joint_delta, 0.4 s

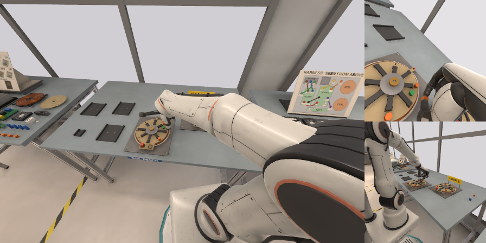R joints -24 -11 129 -39 36 36, 513 163 86, -1 -1 -100, 100 0 -1, 1, tips 24 49 154, 26 80 156, 9 64 89, -15 60 80, -31 59 72. Torso joints 424. Base. Head -8 47. Camera 20 146 631, 68 -10 -73, -14 -99 0

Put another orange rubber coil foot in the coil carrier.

R328561464369572718499t502514494i503486493m500499500r500500500l501500500 B500500500 E501500
